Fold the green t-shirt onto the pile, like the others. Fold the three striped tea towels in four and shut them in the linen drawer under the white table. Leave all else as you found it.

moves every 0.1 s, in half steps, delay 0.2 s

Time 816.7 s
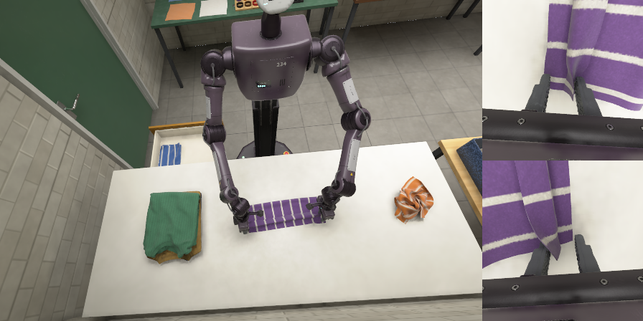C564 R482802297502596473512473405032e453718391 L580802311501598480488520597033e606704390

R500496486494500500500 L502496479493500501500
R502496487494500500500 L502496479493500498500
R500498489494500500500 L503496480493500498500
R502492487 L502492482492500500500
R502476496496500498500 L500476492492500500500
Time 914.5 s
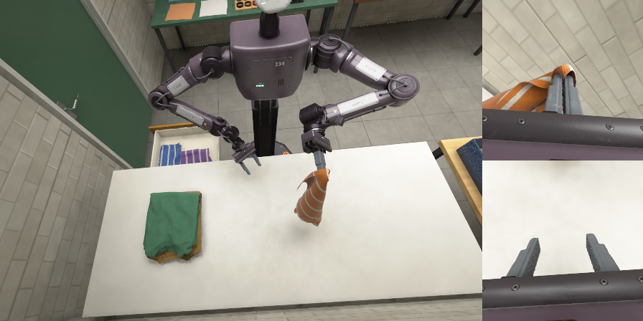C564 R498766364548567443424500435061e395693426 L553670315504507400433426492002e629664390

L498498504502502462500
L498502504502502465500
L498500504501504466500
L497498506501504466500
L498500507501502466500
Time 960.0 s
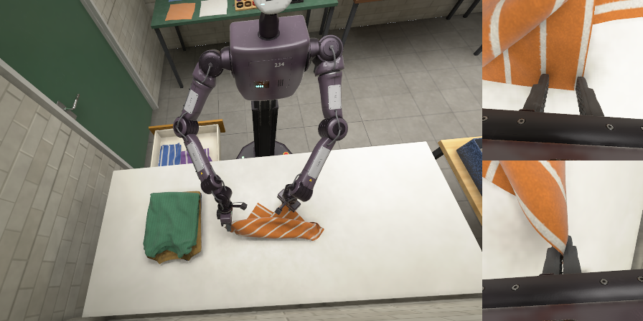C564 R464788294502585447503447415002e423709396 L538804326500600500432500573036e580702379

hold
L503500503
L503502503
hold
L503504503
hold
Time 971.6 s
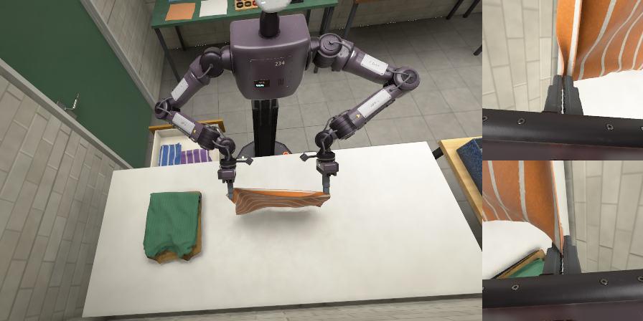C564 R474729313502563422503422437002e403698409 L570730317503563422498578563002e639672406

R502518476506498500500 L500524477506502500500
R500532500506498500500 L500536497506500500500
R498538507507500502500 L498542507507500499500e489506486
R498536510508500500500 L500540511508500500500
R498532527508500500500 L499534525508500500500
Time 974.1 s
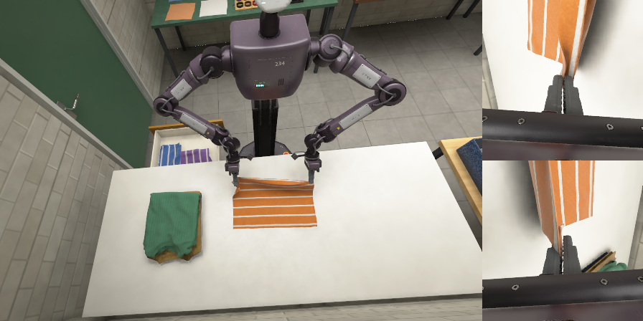C564 R472780350502576435503435424002e400699421 L569782351502577436497564577002e636686408

R498544541501500501500 L499540537
R501544541e511516503 L498540538e484532501
R499542540 L498538538e487534512
R499534531 L499532531e490530515
R499528525 L500524523e493522513
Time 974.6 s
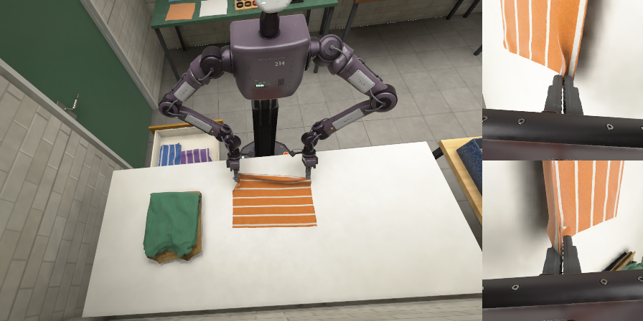C564 R472793361502577436504436423002e403704423 L568794361502577436497564577002e631692406

R500524523 L498520518e493518510
R500522520 L498518516e493518510
R500512511 L500510511
L500502506
R500500503501500499500
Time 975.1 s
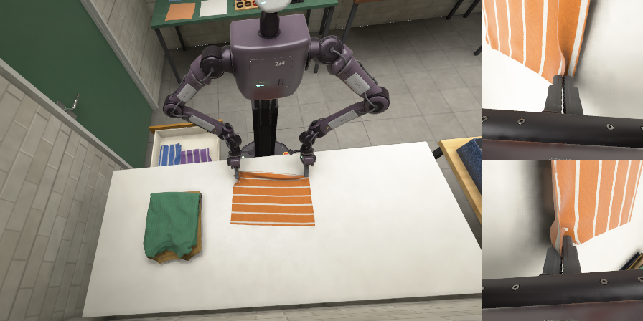C564 R472801368502576436503436424002e405707425 L568801367502577436497564576002e629699410

R500500503
hold
hold
R498500504500500500514 L500498503500500500514
R500498506 L500498506
R501498507 L500496506
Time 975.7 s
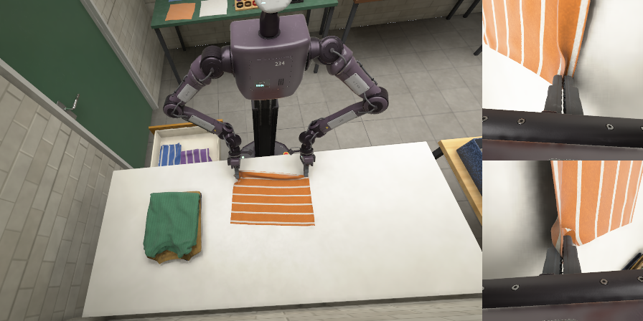C564 R472801368502577436503436424002e405707425 L568802368502577436497564577002e629699410

R500498508 L501496507
R498496516 L501494516
R500492523 L498492527e503506514
R499492528 L497492531e504510521
R499488525503500500507 L499490528501500499507e505504517
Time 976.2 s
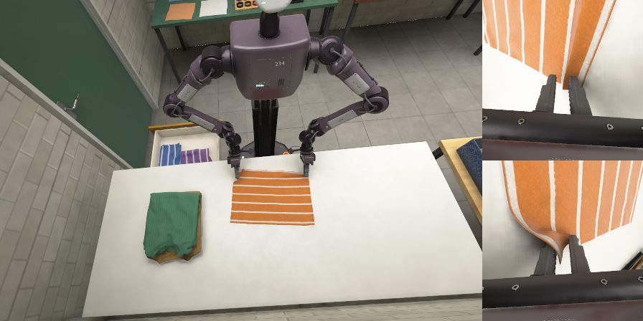C564 R472801370502577436503436423016e405707426 L568801369502577436497564577016e629699411

R500472508511500500500 L501472513508500500500
R502454493517500500507 L499454499518500502507
R500444486520500500500 L499446490523500500500
R502448484523500500500 L499448487521500502500
R502468473520498500500 L500468477520500500500
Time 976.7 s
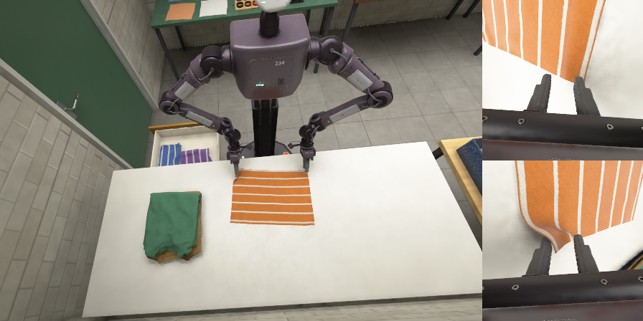C564 R472795374502581442503442419030e401702426 L568794374502581442497558581030e634695415

R499490459517498500500 L504490466520502500500
R498502452520500500505e520530498 L507502458518500502505
R498506446521502502500e535552494 L508506451520500500500
R497506445523500500500e549556476 L505506445523500500500
R498504438525500501500 L505504442525500501500
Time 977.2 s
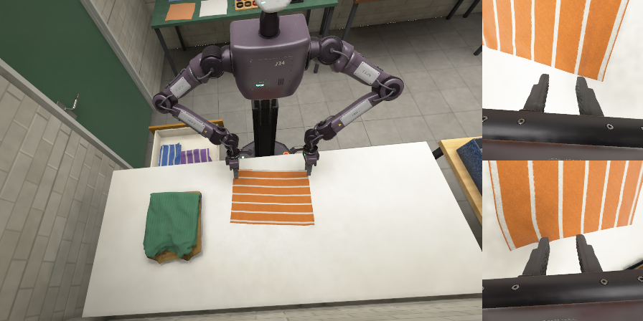C564 R472788364502591458504458410035e399699425 L568788366501590457497543590035e638690417

R499506432527500502500 L507504438527500499500
R500506431527498502505 L507504435527500499505
R501504429528498501500 L506502434528500501500
R501500446523500500500 L502500451523500500500
R502498479510500502500 L500498480
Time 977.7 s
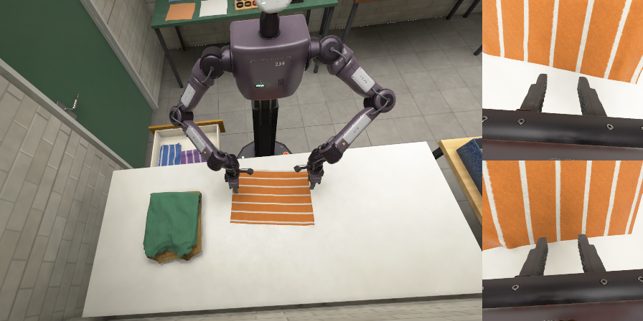C564 R472790345501598480504480402040e416713412 L570789348501598480497520598040e628695403

hold
hold
hold
hold
R500500497 L500502497
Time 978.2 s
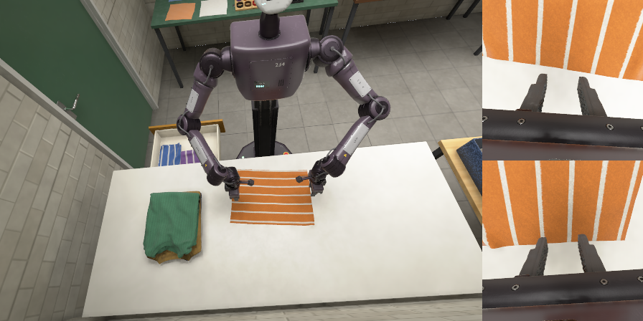C564 R472790338501599490504490401040e423714403 L570789342500599490497510599040e622696397

R499500496 L500502497
R499500499 L499500499
hold
L500498503
hold
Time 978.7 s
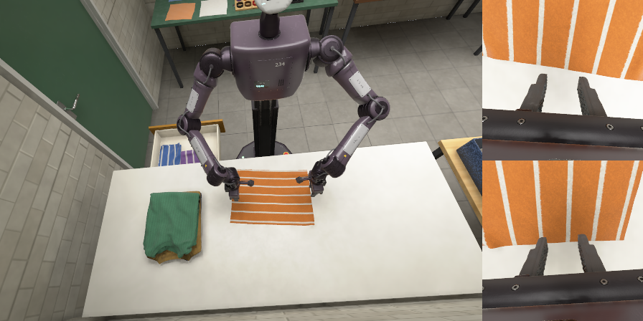C564 R472790337500599490504490401040e423714402 L570790341500599490497510599040e622696396

hold
R494514511506504500500 L496512498503504500500
R490532527511508500500 L489532497510508499500
R485542536511510500500 L485542495514510500500
R482544536511512500500 L485542495514510500500
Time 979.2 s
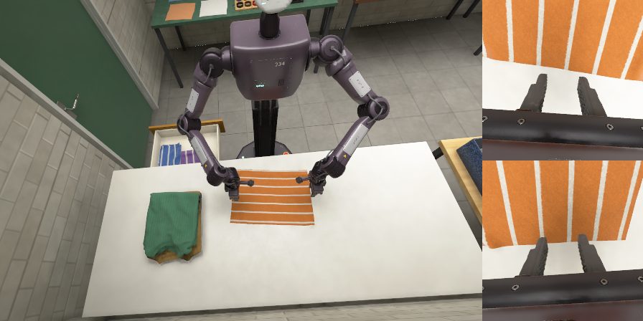C564 R471791338500600491503491400040e424714402 L570791341500600490498510600040e621696396

R488536525508508500500 L489534497508506500500
R495524513 L494524500
R498518504 L501520504
R501518501500500500500 L501518504
R501512501 L501512501
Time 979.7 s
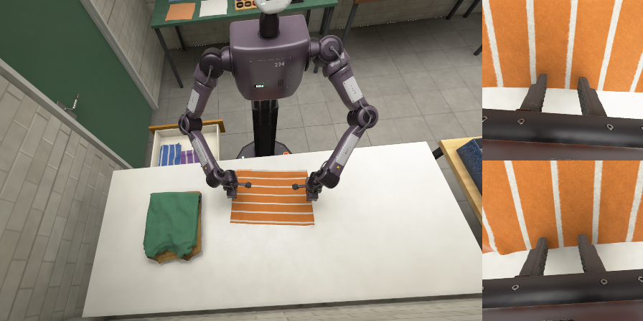C564 R468802345500600500495500400040e425716405 L567802339500600500505500600040e611700390

hold
hold
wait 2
L500498503
R501498504 L500496506
hold
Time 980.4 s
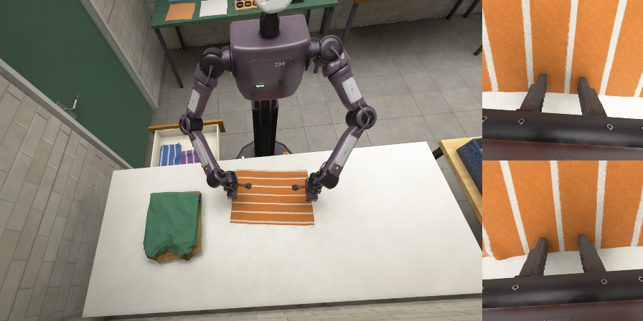C564 R468805345500600500495500400040e425716405 L567805339500600500505500600040e610701391

R501498504
hold
hold
hold
R500500503 L500502503
R500502503 L500504503
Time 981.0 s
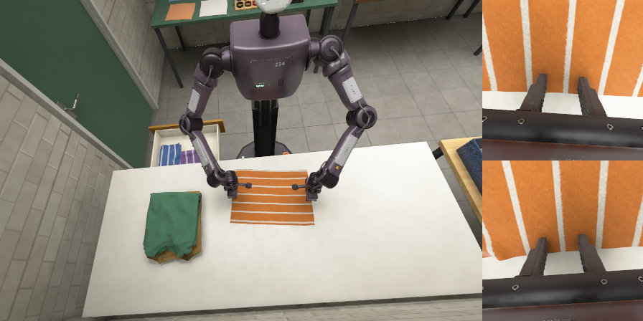C564 R468805346500600500495500400040e425716405 L567804340500600500505500600040e611701391

R500504503 L500506503
R500506503 L500508503500502500500
L500506503
hold
hold
